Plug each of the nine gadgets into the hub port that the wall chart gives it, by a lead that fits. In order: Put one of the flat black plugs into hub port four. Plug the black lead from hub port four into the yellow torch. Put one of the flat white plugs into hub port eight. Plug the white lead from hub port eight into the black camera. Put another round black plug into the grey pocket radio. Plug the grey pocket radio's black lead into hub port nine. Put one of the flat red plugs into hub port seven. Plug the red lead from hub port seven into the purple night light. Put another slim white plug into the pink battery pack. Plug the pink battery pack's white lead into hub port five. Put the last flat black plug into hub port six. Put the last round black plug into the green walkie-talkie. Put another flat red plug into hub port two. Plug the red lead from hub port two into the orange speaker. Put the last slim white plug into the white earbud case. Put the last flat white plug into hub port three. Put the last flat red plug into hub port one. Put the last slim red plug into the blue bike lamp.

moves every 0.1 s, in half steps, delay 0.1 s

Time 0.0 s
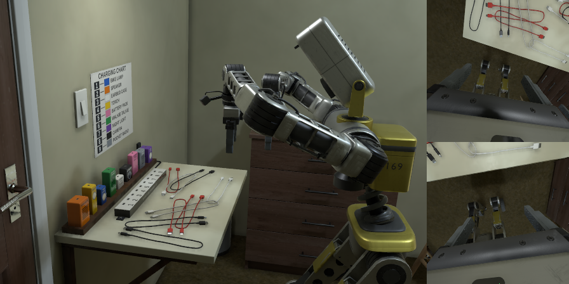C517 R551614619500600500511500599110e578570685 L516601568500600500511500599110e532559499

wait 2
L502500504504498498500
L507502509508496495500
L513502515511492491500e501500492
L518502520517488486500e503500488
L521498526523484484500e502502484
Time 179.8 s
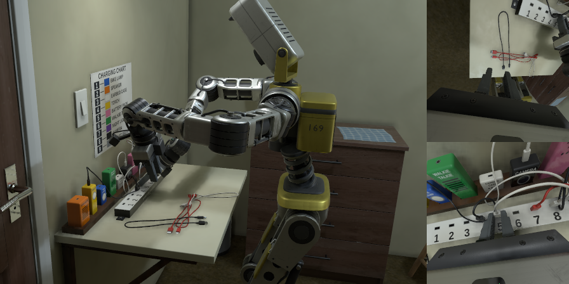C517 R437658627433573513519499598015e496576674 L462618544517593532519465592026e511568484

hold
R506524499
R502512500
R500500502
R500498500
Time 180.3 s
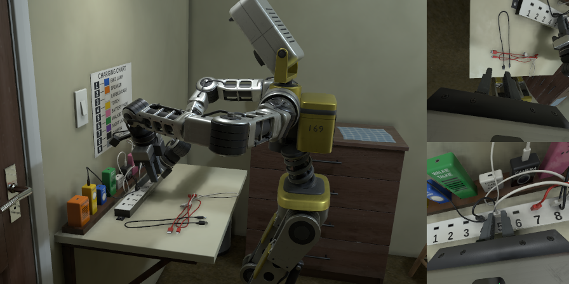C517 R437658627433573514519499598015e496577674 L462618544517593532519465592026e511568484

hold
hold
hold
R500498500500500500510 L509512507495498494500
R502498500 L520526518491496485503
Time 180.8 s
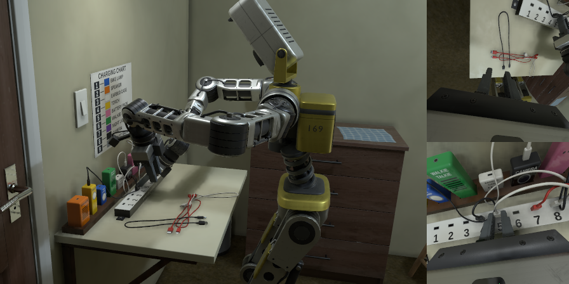C517 R437658627435575513519499598015e496576675 L462618544518593531518466592026e511568484

R506492499 L535546533485494473500
R512486499 L546562544482490463500
R524474496 L553572551480488458500
R537464492 L555574553478488456500e433506555
R551454491e503460510 L557574553478488456500
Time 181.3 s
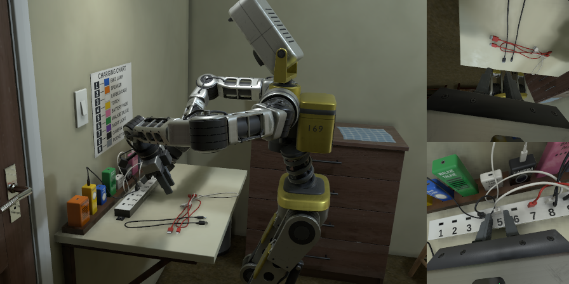C517 R441654626435575513519499598025e496574676 L473633554543588520502477597029e500569491

R562452494498500498500 L555570551478490458500e436526566
R565452510495500492500 L553572549480490460500
R565458532493498487500 L548572542482490463500
R558458563488498481500e545452590 L539566530488492477500
R556464585483496473500e569454614 L530562519493496487500
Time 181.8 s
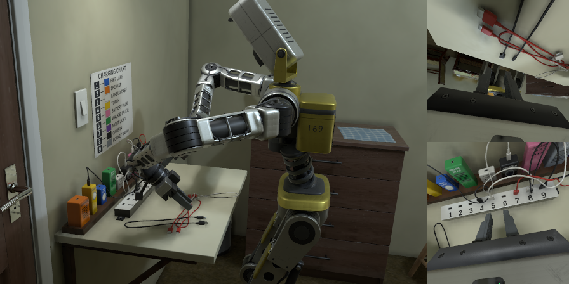C517 R457641630440579509518503598025e499564685 L487652567571569510488498599029e484577508

R555466597481494470500e592462626 L519546510
R554468599481494470500e606472617 L510530503
R554466601481496470500e617482605 L504514500
R554466601481496470500e623494593
R554466601479494470500e624508577 L498500500
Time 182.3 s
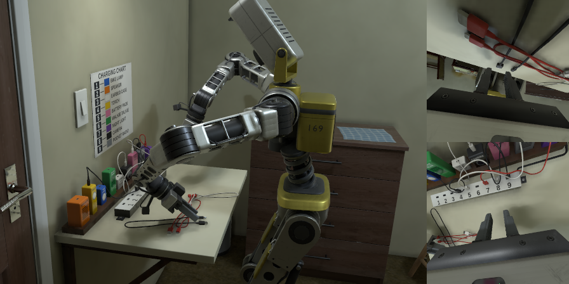C517 R471632655462592493516514598025e524555715 L491661569574567509487500599029e481583513

R554466601479494470500e618516559
R554466601479494468500
R554466601479494468500
R552468600481494470500
R549470594483494471500
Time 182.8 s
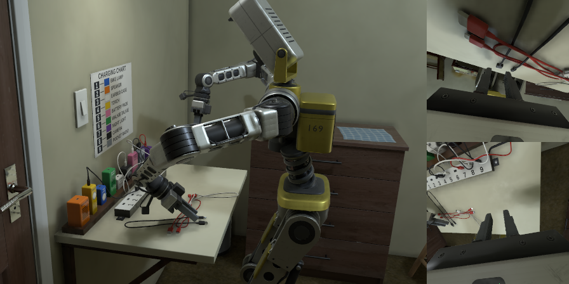C517 R486623682489596473517528594025e553560730 L491661569574567510487500599029e482583513

R537476571486496479500
R525484548491498487500
R512494525495500492500
hold
hold
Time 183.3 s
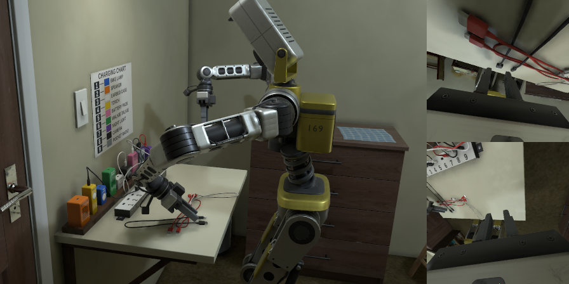C517 R493618695503593464519535592025e562564732 L491661569574567510487500599029e482583513

hold
hold
L506506501
L513512505500502500495
L519518506500504500500
L521522506500504500500
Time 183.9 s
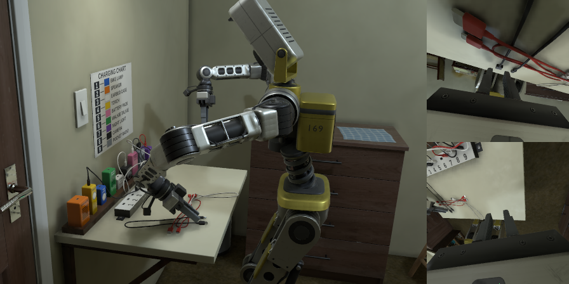C517 R493618695503593464519535592025e562564732 L492663569574567509488500599024e481584513

L514520503
L508514501
L502508500
hold
hold
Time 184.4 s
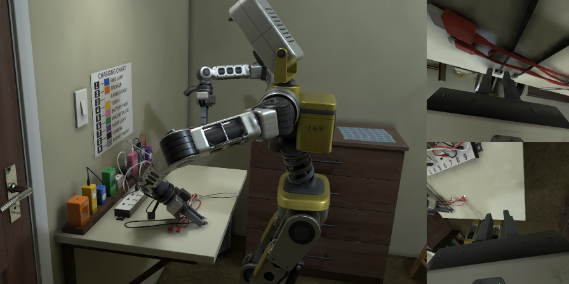C517 R493618695503593464519535592025e562564732 L495666570574567508489500599024e481586514

L500502500500500500476
hold
hold
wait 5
L500492500
L500480498
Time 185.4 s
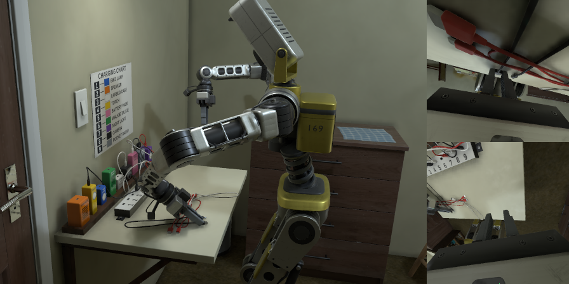C517 R493618695503593464519535592025e562564732 L495666570574567508489500599015e481587514

R500498500 L495464486502504504500
L487454471507510505500
L479452450511518509500
L474454434513522513500e528460453
L473456426513524515500
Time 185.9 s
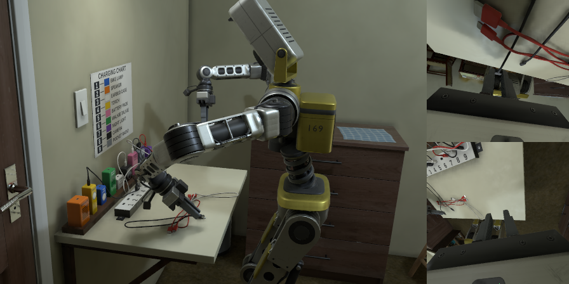C517 R493618695503593464519535592025e562564732 L492656562571571505499494600015e484581508

L471456424513526515500
L469456425513526515500
L467452431515526515500
L461438447515526515500
L453420468513526515500
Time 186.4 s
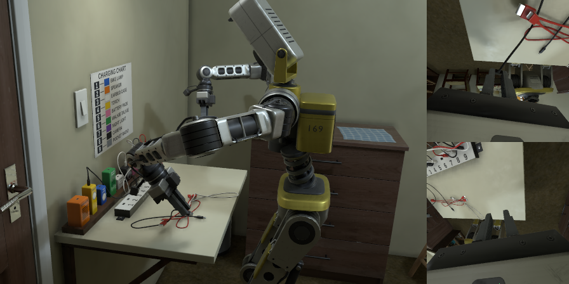C517 R493618695503593464519535592025e562564732 L484643543561580501523481595015e495573495

L443400493513526515500e500464502
L437386510513526515500e487458515
L433380518515526515500e480456524
L435380518515524515500e482456526
L435378518515524515500e477452534
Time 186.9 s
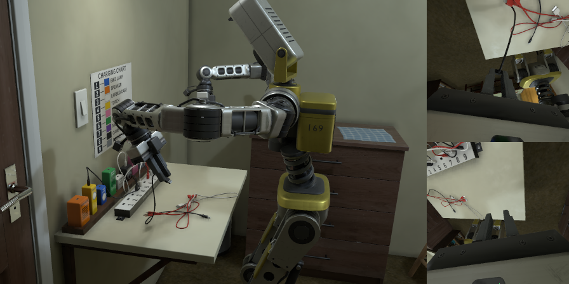C517 R493618695503593464519535592025e562564732 L468615543549587499548474584015e496564495

L436378520515526515500e478440542
L434380520515526515500e483418554
L436382520513526515500e490416559
L442384522514524517500e492422563
L455394530516524517500e500426562
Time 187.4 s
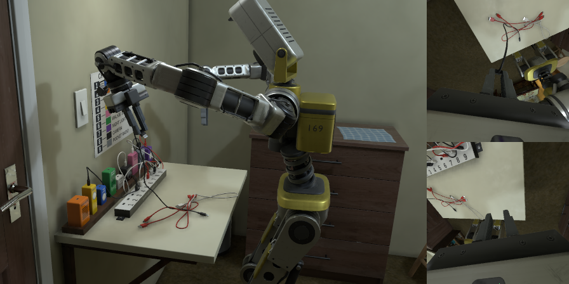C517 R493618695503593464519535592025e562564732 L450582548536593502569471566015e491546507

L485416550516526517500e508440545
L517438571516526517500e514460523
L544456586516526517500e518474504
L557466595515524515500e518478500
L564470598515524515500e515478505
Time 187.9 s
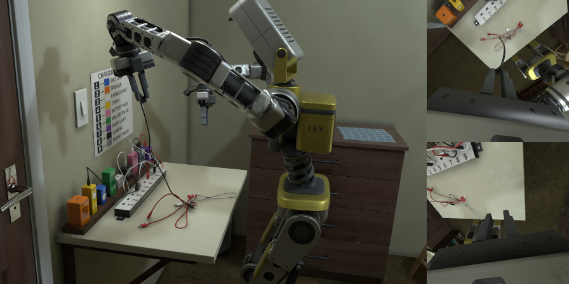C517 R493618695503593464519535592025e562564732 L452564565523597509587476543015e493532517

L564470598517526514500e513478511
L566470598517526514500e507482515
L566472598517524514500
L564472600517524514500
L564470600517526514500
